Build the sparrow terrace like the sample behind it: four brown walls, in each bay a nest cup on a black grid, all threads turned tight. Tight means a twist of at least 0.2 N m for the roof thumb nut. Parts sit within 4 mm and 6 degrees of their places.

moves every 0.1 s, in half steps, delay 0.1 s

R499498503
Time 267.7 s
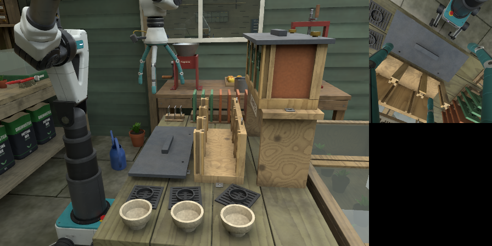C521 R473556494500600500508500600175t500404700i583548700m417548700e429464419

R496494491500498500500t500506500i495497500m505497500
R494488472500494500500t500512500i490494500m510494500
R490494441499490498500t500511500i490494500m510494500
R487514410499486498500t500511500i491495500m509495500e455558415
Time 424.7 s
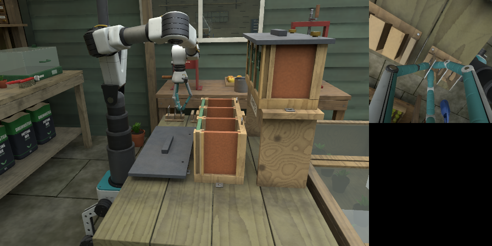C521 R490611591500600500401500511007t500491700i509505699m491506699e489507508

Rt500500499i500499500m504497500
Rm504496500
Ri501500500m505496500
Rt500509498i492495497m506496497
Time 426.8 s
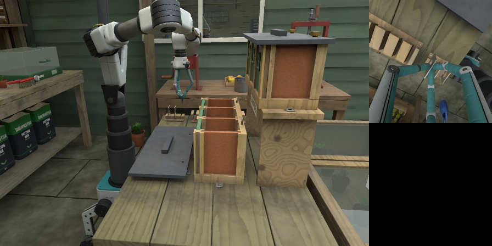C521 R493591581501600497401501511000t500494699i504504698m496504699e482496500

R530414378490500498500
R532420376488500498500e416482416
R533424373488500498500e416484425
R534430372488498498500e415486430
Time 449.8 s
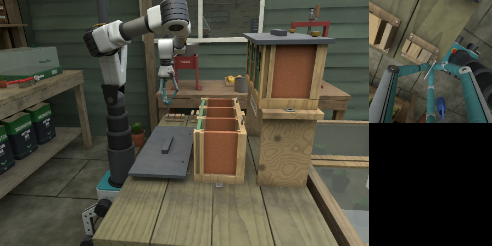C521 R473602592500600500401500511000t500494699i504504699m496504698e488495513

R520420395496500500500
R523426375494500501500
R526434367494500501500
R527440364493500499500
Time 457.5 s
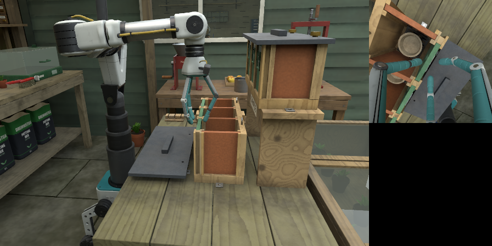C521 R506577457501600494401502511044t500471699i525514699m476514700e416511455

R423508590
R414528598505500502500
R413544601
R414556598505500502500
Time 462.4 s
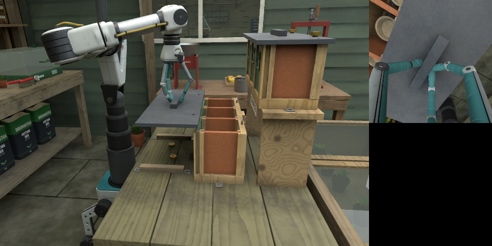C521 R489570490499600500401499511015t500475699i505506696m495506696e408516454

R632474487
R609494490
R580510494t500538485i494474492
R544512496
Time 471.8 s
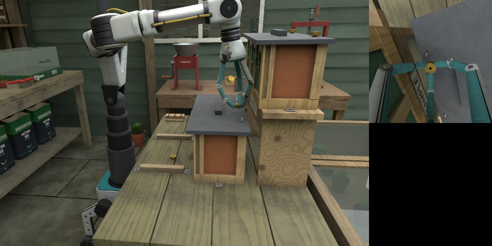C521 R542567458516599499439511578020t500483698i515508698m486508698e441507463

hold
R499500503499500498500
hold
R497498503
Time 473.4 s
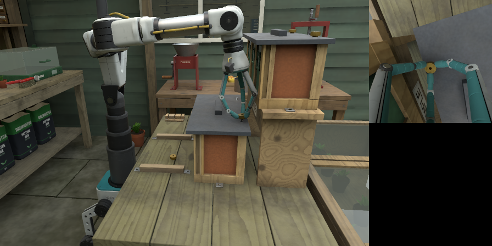C521 R544574453517599498439512578020t500483698i514508698m486508698e442509462

hold
hold
Rt500512496i483490493m519492493
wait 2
R496498502504530500500
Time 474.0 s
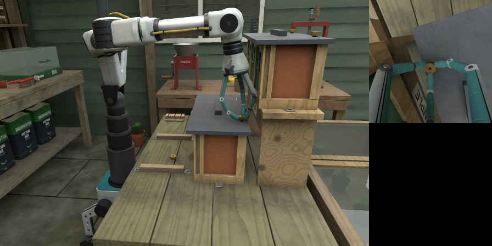C521 R544575453517598498439512578020t500483698i514508698m486508698e442509462

R496498502510560498500
R496498502514586498500
R496498502516592497500t500509497i487494495m514493495
R496498502513570499500t500503499i495498498m505497498
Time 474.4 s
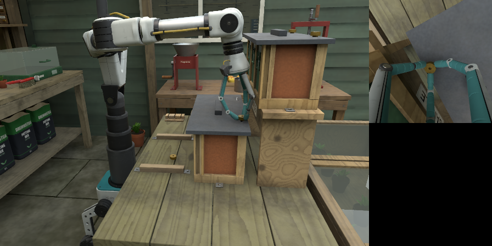C521 R544575453517598498459509591020t500483698i514507698m486508698e442509462

R496498502508542499500t500499500i501500500m500500499
Rt500498500i501500500m499500500
Rt500498500i502501500m499500500
Rt500498500i502501500m499500500
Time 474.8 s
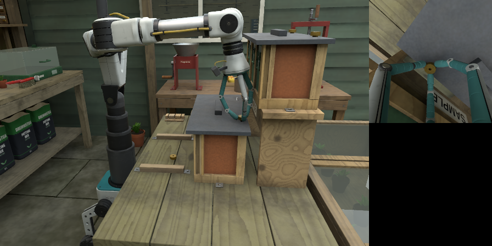C521 R544575453517598498488504599024t500481698i515508698m484510699e442510462

Rt500498500i502501500m499501499
hold
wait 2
R495472504t500499500i501501500m499500500
R486450508498498501500m499500501
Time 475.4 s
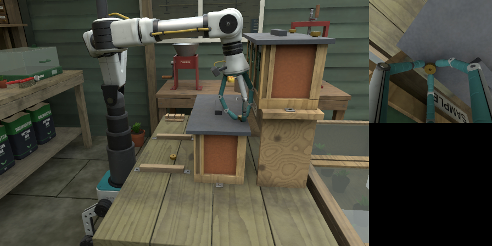C521 R543575452517598498489504599029t500479698i518509698m482511698e441510462

R455432522498490501500i502501500m498501500
R420434537496482500500t500498501i502502501m497501501
R388452548496476500500i502502501
R369474556496472500500t500498501i502502501m498501501
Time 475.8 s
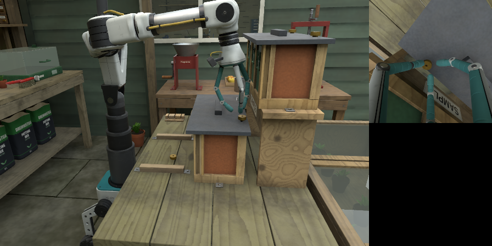C521 R539567455518598498485505599033t500477698i520511698m480512698e437508461

R363498561496470502500
R361514562494470502500t500499500
R361528562495470504500
R364538563496470502500
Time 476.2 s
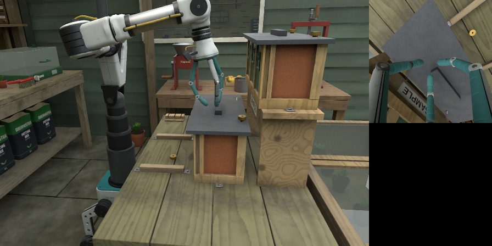C521 R518565463518598498470508595037t500475699i521512699m478512699e418513455

R367552559496470502500
R375566558496470502500
R383580552496470502500
R399596548497472503500e401552512
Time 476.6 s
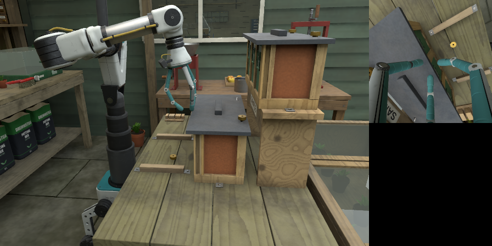C521 R498573472518598498455511589037t500475699i521512699m478512699e400520453

R420616536497472503500e421548514
R445630528496474502500
R468640518
R482640510498490501500
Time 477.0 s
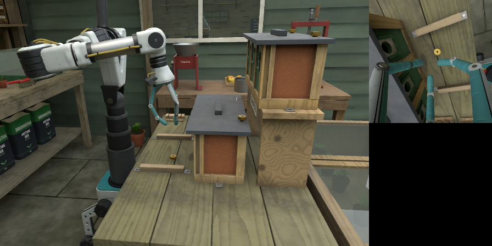C521 R484590478518598498442512581037t500475699i521512699m478512699e386527455

R493620505
R501594502
R501556502
R501528502
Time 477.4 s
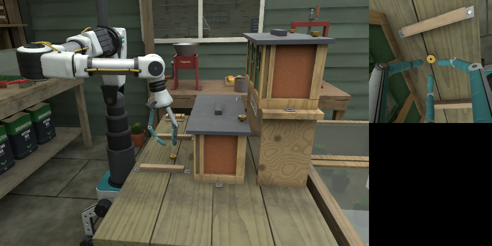C521 R482610479517599498439512578037t500475699i521512699m478512699e385527455

hold
hold
hold
hold
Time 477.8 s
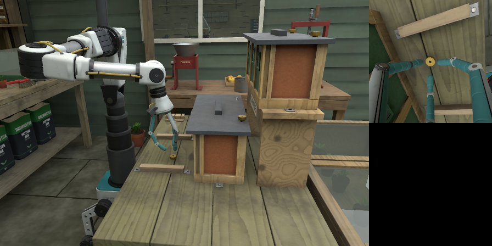C521 R483614479517598498439512578037t500475699i521512699m478512699e386527455

R501516502
R504536500
R506550499
R507550501t500502500i498499500m502499500
R505538502t500508500i494496500m507496500
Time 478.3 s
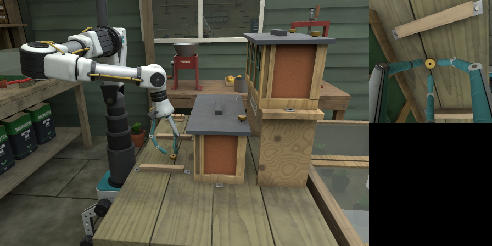C521 R483618479517598498439512578037t500475699i521512699m478512699e388527455

R503522501t500501500i499499500m502499500
R501508502t500506498i492495497m509495497
Rt500504500i497499500m503498500
Rt500503501i498499501m503499501
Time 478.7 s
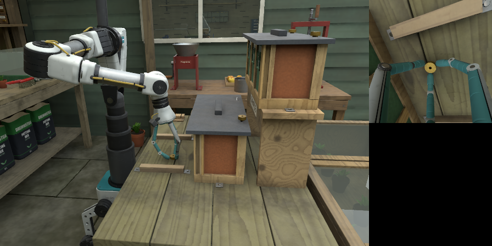C521 R484623478517598498439512578026t500480699i517509698m484509699e390526454

Rt500501499i497498499m504498499
Rt500507497i488493496m513493495
Rt500514494i481489492m519489491
R499494503m518490492
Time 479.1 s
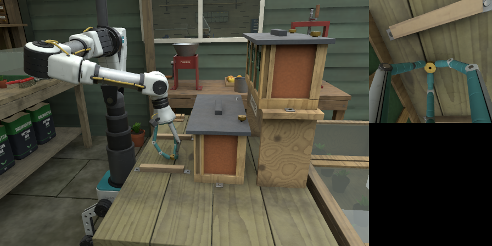C521 R484623478517598498439512578022t500482698i515508699m486508699e390526454

R494476502t500513496e482510503
R493450503
R491412504t500512497
R493382505
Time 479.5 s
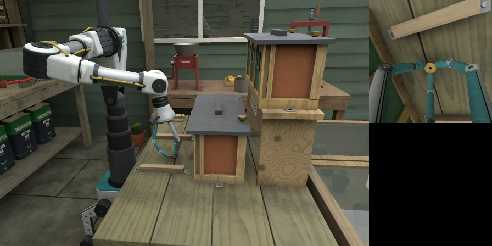C521 R484621478517598498439512578020t500483698i515508698m487508698e389527455

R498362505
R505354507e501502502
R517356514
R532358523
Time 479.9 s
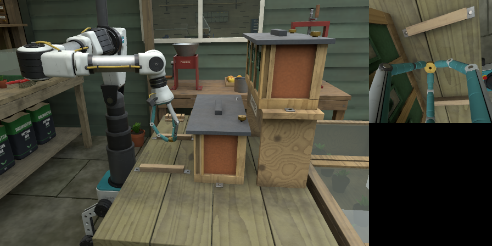C521 R484602479518598498439512578020t500483698i515508698m487508698e386527455

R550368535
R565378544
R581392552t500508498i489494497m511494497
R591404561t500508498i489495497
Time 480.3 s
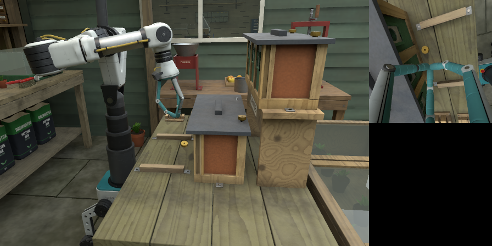C521 R490581483518598498439513578000t500492696i505501694m496501694e396523454

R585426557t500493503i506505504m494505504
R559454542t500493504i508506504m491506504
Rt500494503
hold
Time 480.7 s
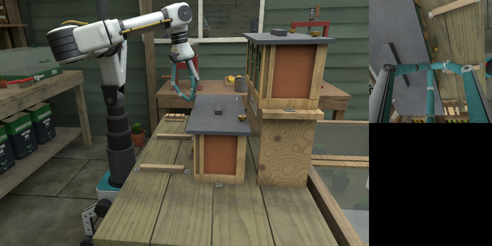C521 R504569491517599498439512578010t500487699i509505698m491505698e413514454

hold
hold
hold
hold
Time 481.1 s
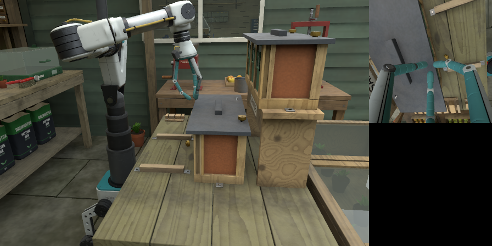C521 R505568492517598498439512578016t500486700i513507699m488507699e415514454

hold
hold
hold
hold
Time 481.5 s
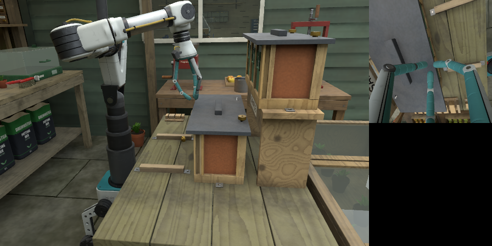C521 R505568492517598498439512578016t500486700i513507699m488507699e415514454

R488496518t500497500i503502500m497502500
R479500537t500491500i508505500m492505500
R465514565t500487500i512507500m488507500
R454534585t500487500i511507500m489507500
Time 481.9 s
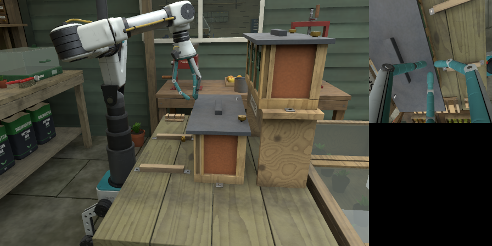C521 R504568494517598498439512578025t500481700i516509700m484509699e414514454

R448556596m493504500
R449572594t500497500
R460594569
R477612543
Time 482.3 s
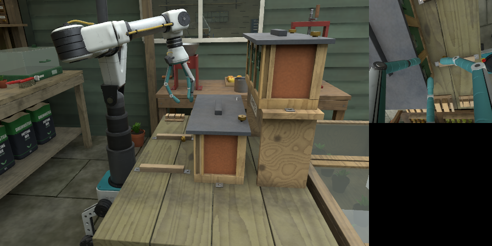C521 R497575507517598497439513578050t500468700i527516700m473516699e415515454

R488626518
R494632507
R497630503
R499622503e508514499
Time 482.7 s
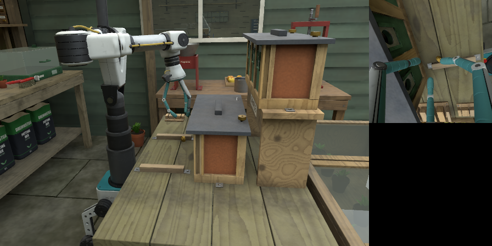C521 R494594512517598498439512578050t500468700i527516700m473516699e416518454

R503602503
R507576501
R507546501
hold
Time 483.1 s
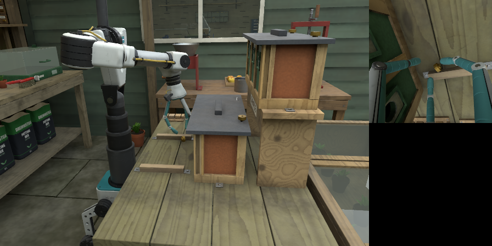C521 R495611512517599498439512578050t500468700i527516700m473516699e419520455

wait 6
R498498501
hold
hold
R495512504
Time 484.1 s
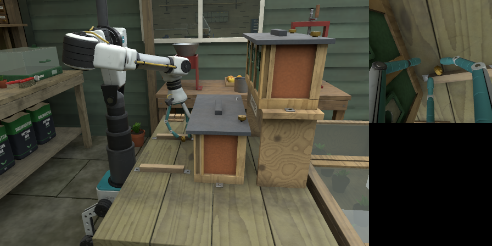C521 R496615511517598498439512578050t500468700i527516700m473516699e420520455

R492524508
R488532507
R487532506
R484522503
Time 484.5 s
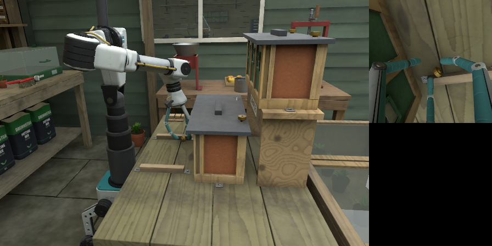C521 R495618512517598498439512578050t500468700i527516700m473516699e420521455

R482512499
R479504496
R478500494
R478496494
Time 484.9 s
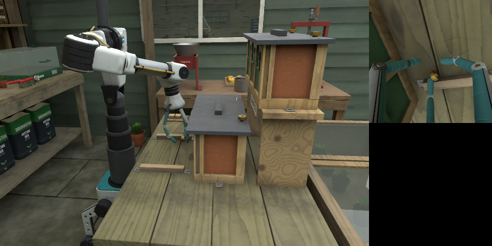C521 R493621512517598498439512578050t500468700i527516700m473516699e419522455

R478490494
R481482495
R481476495
R486478497
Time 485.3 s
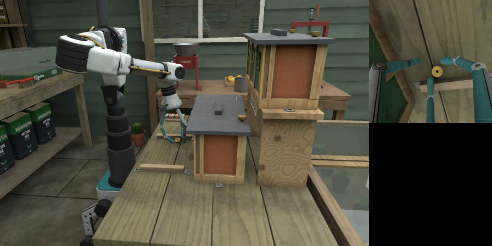C521 R489620510517598498439512578050t500468700i527516700m473516699e415522454

R491486499
hold
hold
hold
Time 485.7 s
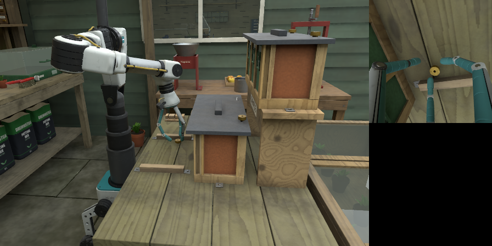C521 R488618510517598498439512578050t500468700i527516700m473516699e412522454

R498492505500510500500t500506500i496497500m504498500
R499486507500520500500
R498482512501532502500t500505500i496497500m504498500
R497480514501538502500t500504499i496498499m504498499
